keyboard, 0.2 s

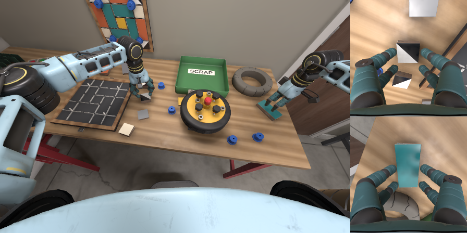R 468 469 361, 0 100 0, -88 0 -48, 41, tips 19 -29 131, 19 28 131, -19 28 131, -19 -29 131. L -159 469 440, 0 100 0, -97 0 -25, 41, tips 19 29 131, 19 -29 131, -19 -29 131, -19 29 131. Base. Head -2 58. Camera 528, 0 85 53, 100 0 0

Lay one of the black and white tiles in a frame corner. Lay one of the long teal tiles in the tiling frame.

R> f13 L> d1 f13
